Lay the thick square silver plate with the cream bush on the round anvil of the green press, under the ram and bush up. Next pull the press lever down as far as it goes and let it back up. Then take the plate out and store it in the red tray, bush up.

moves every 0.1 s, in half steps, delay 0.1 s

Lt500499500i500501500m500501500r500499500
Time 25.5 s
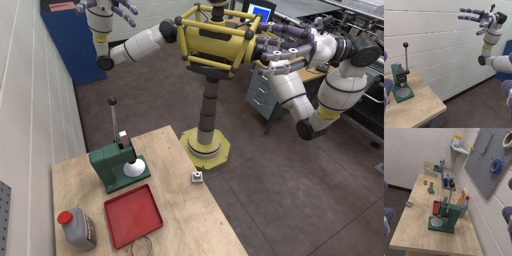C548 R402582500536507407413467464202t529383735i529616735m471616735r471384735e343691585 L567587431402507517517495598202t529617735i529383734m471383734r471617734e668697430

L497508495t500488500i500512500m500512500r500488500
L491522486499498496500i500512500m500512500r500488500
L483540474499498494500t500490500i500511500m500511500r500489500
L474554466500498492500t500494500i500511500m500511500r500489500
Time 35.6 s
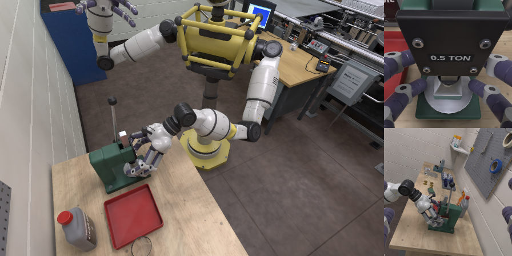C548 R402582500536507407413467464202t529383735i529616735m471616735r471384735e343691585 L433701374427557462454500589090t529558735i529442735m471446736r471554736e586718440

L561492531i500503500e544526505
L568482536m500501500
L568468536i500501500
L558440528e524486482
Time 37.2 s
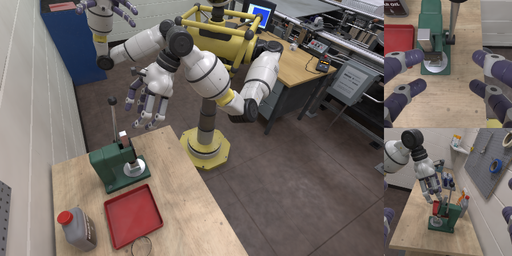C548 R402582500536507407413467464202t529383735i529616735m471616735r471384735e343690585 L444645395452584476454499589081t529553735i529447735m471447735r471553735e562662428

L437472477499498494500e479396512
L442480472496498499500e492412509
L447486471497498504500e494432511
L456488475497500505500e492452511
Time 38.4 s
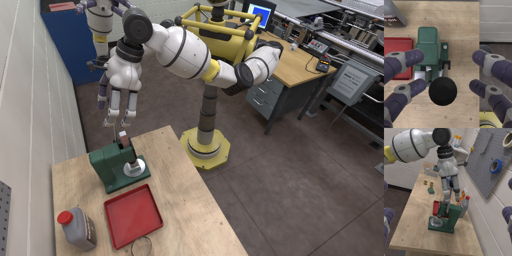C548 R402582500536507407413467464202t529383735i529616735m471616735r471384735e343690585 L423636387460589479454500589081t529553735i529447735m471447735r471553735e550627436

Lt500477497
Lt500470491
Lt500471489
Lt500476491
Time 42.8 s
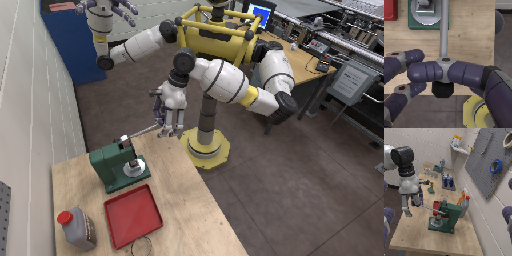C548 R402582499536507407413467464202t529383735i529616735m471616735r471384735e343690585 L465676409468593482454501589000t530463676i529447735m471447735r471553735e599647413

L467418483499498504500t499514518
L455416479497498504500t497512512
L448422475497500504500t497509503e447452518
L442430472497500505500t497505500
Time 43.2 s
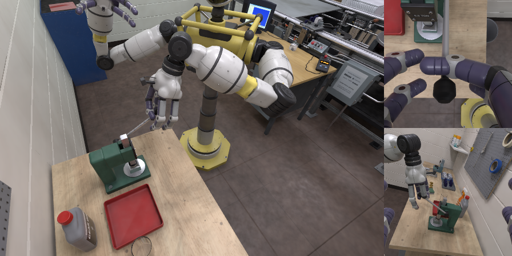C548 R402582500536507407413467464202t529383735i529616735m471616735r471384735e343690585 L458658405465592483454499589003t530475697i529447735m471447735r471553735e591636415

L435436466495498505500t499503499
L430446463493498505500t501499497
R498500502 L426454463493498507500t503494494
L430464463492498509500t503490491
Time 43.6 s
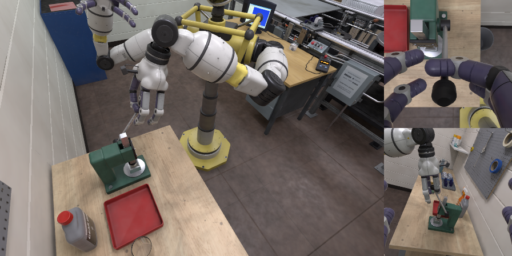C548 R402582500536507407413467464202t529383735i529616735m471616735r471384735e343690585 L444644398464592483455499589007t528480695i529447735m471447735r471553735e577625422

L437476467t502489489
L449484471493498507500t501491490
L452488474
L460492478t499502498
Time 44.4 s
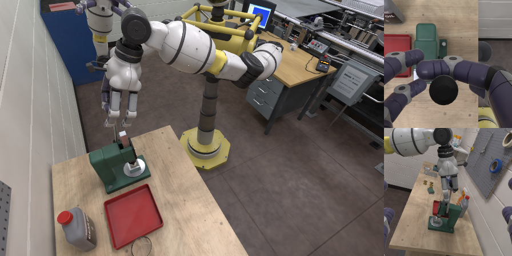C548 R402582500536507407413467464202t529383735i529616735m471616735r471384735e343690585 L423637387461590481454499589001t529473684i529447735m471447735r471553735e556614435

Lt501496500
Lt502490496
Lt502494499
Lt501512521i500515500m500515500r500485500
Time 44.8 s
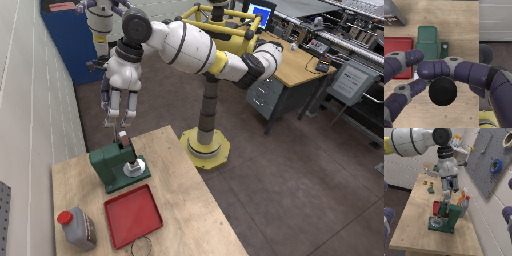C548 R402582500536507407413467464202t529383735i529616735m471616735r471384735e343691585 L423637387460589479454500589000t529471684i529447735m471447735r471553735e558615434

Lt500572551i500503500m500503500r500497500
Lt499575545i500498500m500497500r500502500
Lt499560524
L502500500t499524504
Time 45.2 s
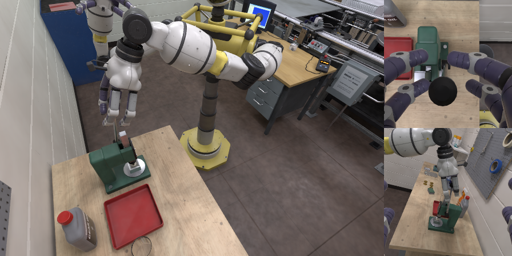C548 R402582500536507407413467464202t529383735i529616735m471616735r471384735e343691585 L423637387460589479454500589050t530527730i529452735m471452735r471548735e558615434

L513502507500500502500
L528506514t500504500
L547510522499500504500
L561514531499500504500e571542453
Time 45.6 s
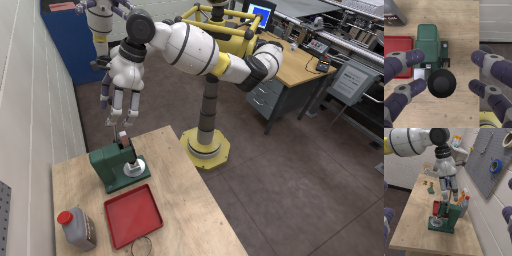C548 R402582500536507407413467464202t529383735i529616735m471616735r471384735e343691585 L426637389459589478454501589078t529551734i529448735m471447735r471552735e562617430

L575524534499502504500e581554451
L581536533501502506500
L573560521500502510500
L558582506497502514500
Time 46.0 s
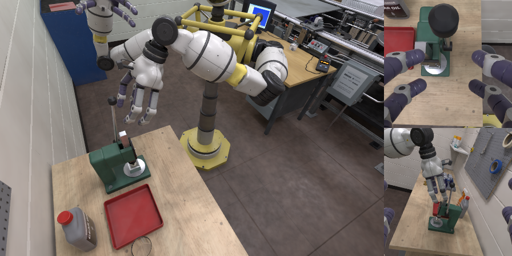C548 R402582500536507407413467464202t529383735i529616735m471616735r471384735e343691585 L441642396454585474453502588079t529552735i529448735m471447735r471552735e582629419

L539596490497504516500
L528602481496504518500
L527602479494502517500
L527600479492502519500
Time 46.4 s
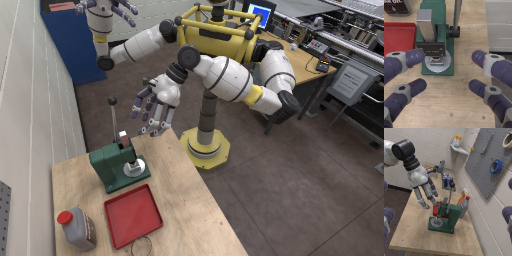C548 R402582500536507407413467464202t529383735i529616735m471616735r471384735e343691585 L450661394443576469453501588079t529552735i529448735m471447735r471552735e603649413

L524598480492502519500e583604505
L524598480492502519500e579604512
L520584482494502517500
L517572485495500515500
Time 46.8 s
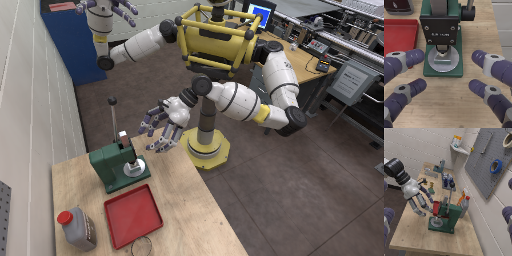C548 R402582500536507407413467464202t529383735i529616735m471616735r471384735e343691585 L455682390433565464453501588079t529552735i529448735m471447735r471552735e620671413

L512550490496500511500
L507534493496500507500
L505516495497500504500
hold
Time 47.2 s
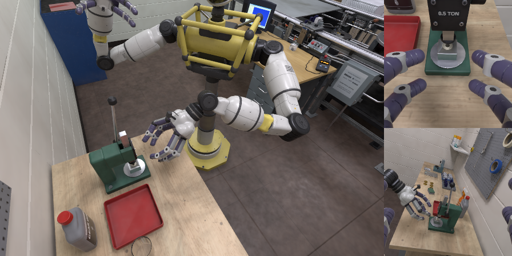C548 R402582500536507407413467464202t529383735i529616735m471616735r471384735e343691585 L458693387428558462453500588079t529552735i529448735m471447735r471552735e630682416

hold
L487506493
L471514484
L452524474
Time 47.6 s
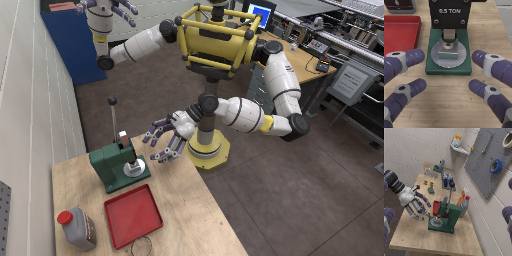C548 R402582500536507407413467464202t529383735i529616735m471616735r471384735e343691585 L457694386427557462454500589079t529552735i529448735m471447735r471552735e630683417

L441526470
L435524466
L438518465
L443510470
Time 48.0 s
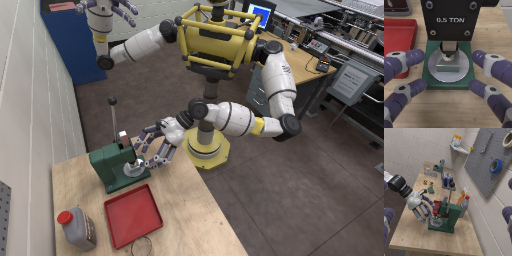C548 R402582500536507407413467464202t529383735i529616735m471616735r471384735e343690585 L445700380428558463454500589079t529552735i529448735m471447735r471552735e618684417

L450506474
L461502480
L472502486
L485502493
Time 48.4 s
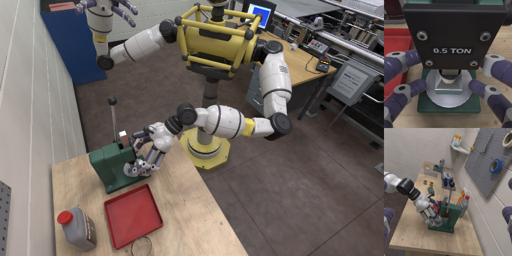C548 R402582500536507407413467464202t529383735i529616735m471616735r471384735e343690585 L433701374428558463454500589079t529552735i529448735m471447735r471552735e607683417

hold
hold
hold
Lm500511500r500489500
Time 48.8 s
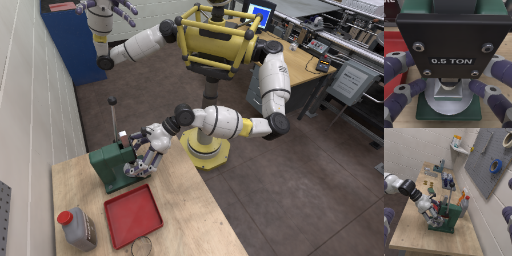C548 R402582500536507407413467464202t529383735i529616735m471616735r471384735e343690585 L432701373428558462454500589079t529552735i529448735m471447735r471552735e606683418

Lm500506503r500494503
Lm500506502r500494502
Lm500507502r500493502
Lm500510500r500490500
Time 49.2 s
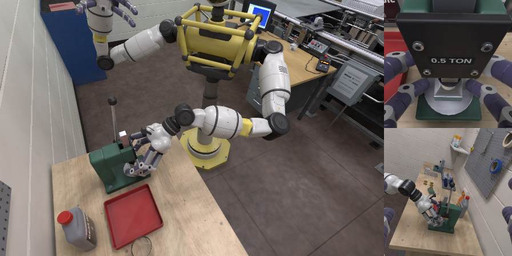C548 R402582500536507407413467464202t529383735i529616735m471616735r471384735e343691585 L431701373428557462454500589079t529552735i529448735m471453737r471546737e606683418

Lm500510500r500490500
Lm500511499r500489499
Lm500511499r500489499
Lm500511499r500488498
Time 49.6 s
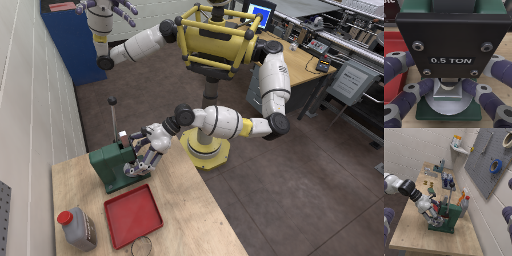C548 R402582500536507407413467464202t529383735i529616735m471616735r471384735e343691585 L431701373428557462454500589079t529552735i529448735m471463738r471537738e606683418

Lm500511498
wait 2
L511492504
L526486513
L546484524
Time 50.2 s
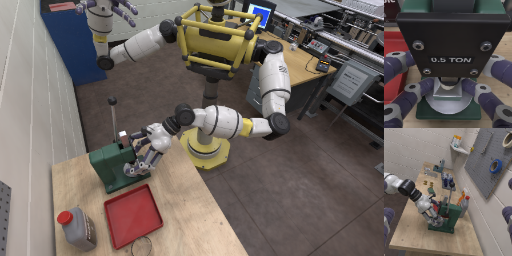C548 R402582500536507407413467464202t529383735i529616735m471616735r471384735e343691585 L432701373428558462454500589079t529552735i529448735m471464738r471536738e607683417

L565488534
L578488540
L587486542
L593482523
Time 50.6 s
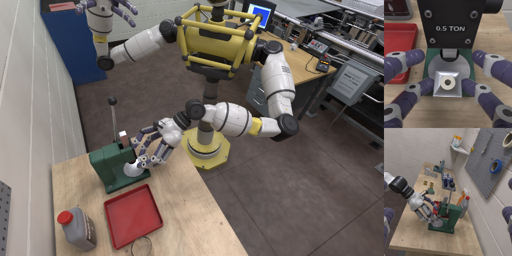C548 R402582500536507407413467464202t529383735i529616735m471616735r471384735e343691585 L446698380428557461453501588079t529552735i529448735m471464738r471536738e620684417

L593484496
L576492456
L555496421
L534498401
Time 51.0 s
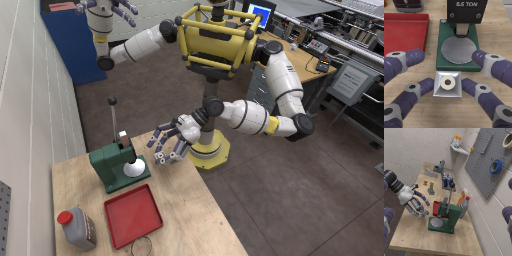C548 R402582500536507407413467464202t529383735i529616735m471616735r471384735e343691585 L465695380427556461453501588079t529552735i529448735m471464738r471536738e638683417

L517496395
L492496398
L471496402
L454496407
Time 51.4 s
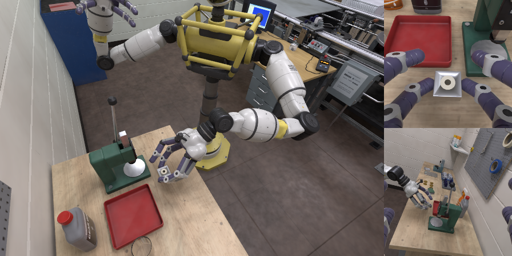C548 R402582500536507407413467464202t529383735i529616735m471616735r471384735e343690585 L469695358427558463455500589079t529552735i529448735m471464738r471536738e640679416

L442496413
L437496416
L437496420
L445496430
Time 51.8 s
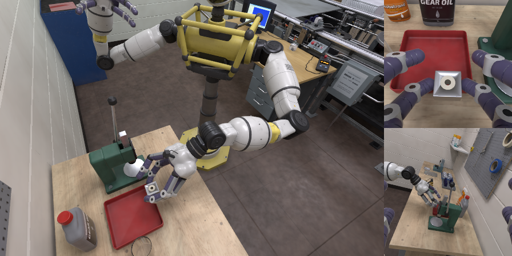C548 R402582500536507407413467464202t529383735i529616735m471616735r471384735e343690585 L457695338427558464455499590079t529552735i529448735m471464738r471536738e622675414

L455498442
L468496457
L478498469
L489498485
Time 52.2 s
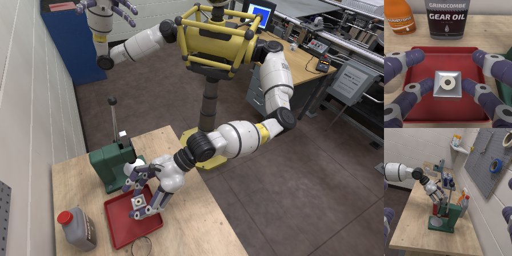C548 R402582500536507407413467464202t529383735i529616735m471616735r471384735e343690585 L447694324427558464455499589079t529552735i529448735m471464738r471536738e606671414

hold
hold
hold
L495510497
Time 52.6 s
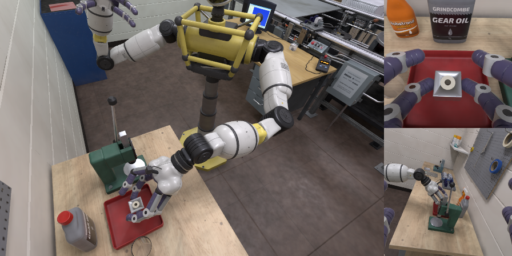C548 R402582500536507407413467464202t529383735i529616735m471616735r471384735e343690585 L445694322427558462454500589079t529552735i529448735m471464738r471536738e604671415

L489524494
L481538492
L480548490
L482548490
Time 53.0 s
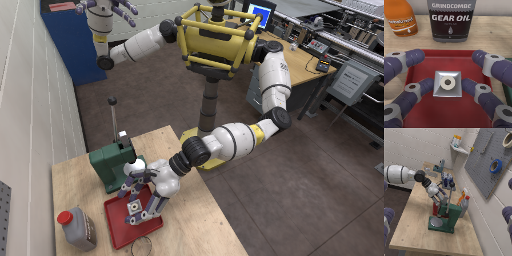C548 R402582500536507407413467464202t529383735i529616735m471616735r471384735e343690585 L443699321427558462454500589079t529552735i529448735m471464738r471536738e601672415

L487540493
L493530496
L498520500
L500510500
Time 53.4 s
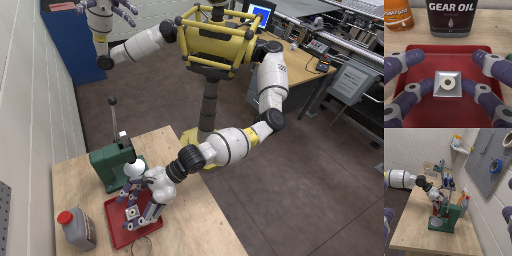C548 R402582500536507407413467464202t529383735i529616735m471616735r471384735e343690585 L440708319427557462454500589079t529552735i529448735m471464738r471536738e597676417

hold
L500502500
hold
Lm500490500r500510500
hold
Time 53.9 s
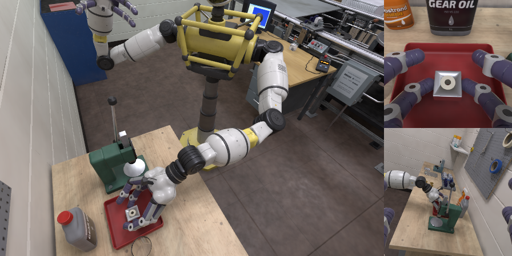C548 R402582500536507407413467464202t529383735i529616735m471616735r471384735e343691585 L440709319427557462454500589079t529552735i529448735m471464738r471536738e597676417

Lm500490500r500510500
Lm500492499r500508499
Lm500495498r500505498
Lm500497498r500503498
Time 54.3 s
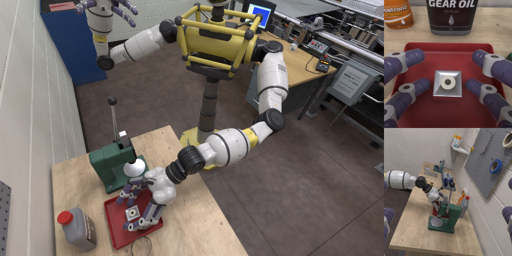C548 R402582500536507407413467464202t529383735i529616735m471616735r471384735e343691585 L440710319428557462454500589079t529552735i529448735m471452738r471548738e597676417

Lm500500498r500500498
hold
Lm500500499r500500499
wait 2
L505486503t500508500i500492500m500489500r500511500
L511468506
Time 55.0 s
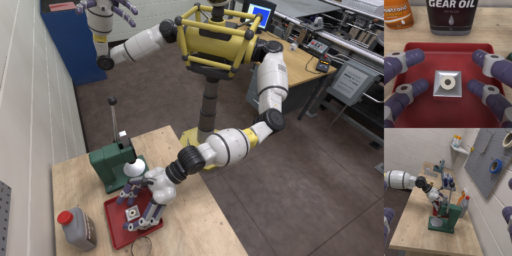C548 R402582500536507407413467464202t529383735i529616735m471616735r471384735e343691585 L440709320428557462454500589079t529552735i529448735m471450735r471549735e597676417

L517448507
L522436511502500498500
L528424514505502495500
L537420520506502489500
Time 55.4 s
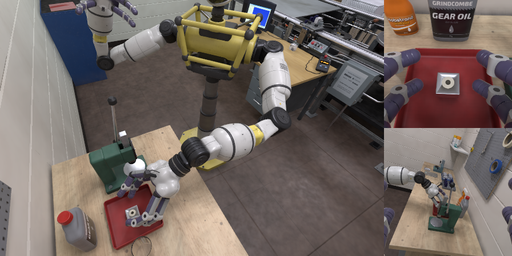C548 R402582500536507407413467464202t529383735i529616735m471616735r471384735e343691585 L444697322428558461453500588094t529560735i529440735m471440735r471559735e602672415

L546418524510502480500
L553418529516502473500
L557420530519502469500
L556424528519500467500
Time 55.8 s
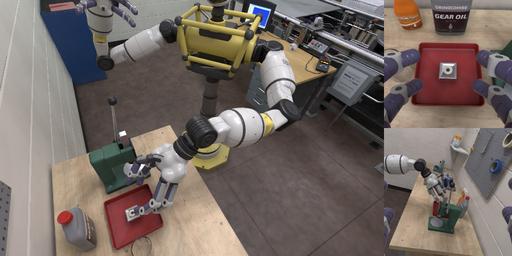C548 R402582500536507407413467464202t529383735i529616735m471616735r471384735e343691585 L455680328437570466453500588094t529560735i529440735m471440735r471560735e606658413

L550432524517500469500
L540442524516502473500
L529460518512500480500
L520472510507500485500
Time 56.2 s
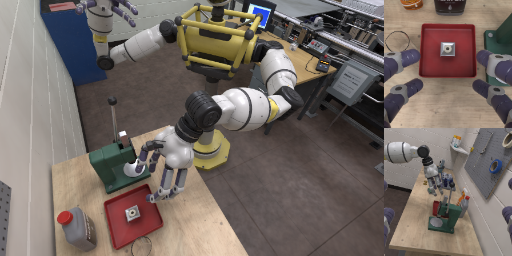C548 R402582500536507407413467464202t529383735i529616735m471616735r471384735e343691585 L466667333451583475454500589094t529560735i529440735m471440735r471560735e601640413

L509488506504500491500
hold
hold
hold
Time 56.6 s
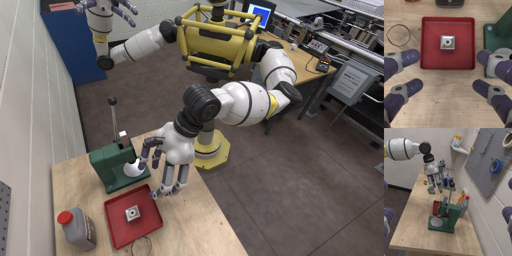C548 R402582500536507407413467464202t529383735i529616735m471616735r471384735e343690585 L468665334455586477454500589094t529560735i529440735m471440735r471560735e598635414

hold
hold
hold
hold
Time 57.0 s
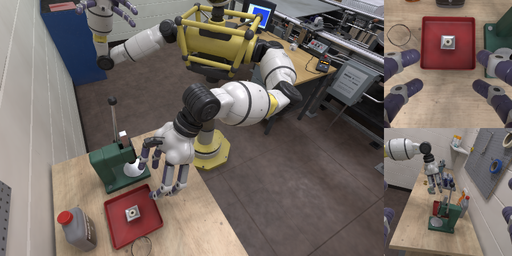C548 R402582500536507407413467464202t529383735i529616735m471616735r471384735e343690585 L468665334456586477454500589094t529560735i529440735m471440735r471560735e597635414

hold
hold
hold
hold
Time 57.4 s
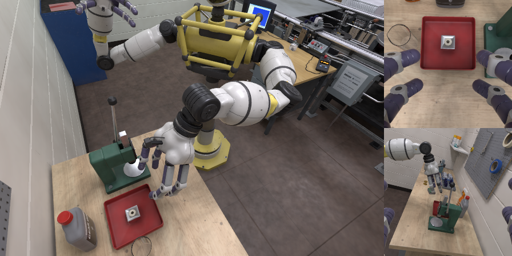C548 R402582500536507407413467464202t529383735i529616735m471616735r471384735e343691585 L468665334456586477454500589094t529560735i529440735m471440735r471560735e597635414

done
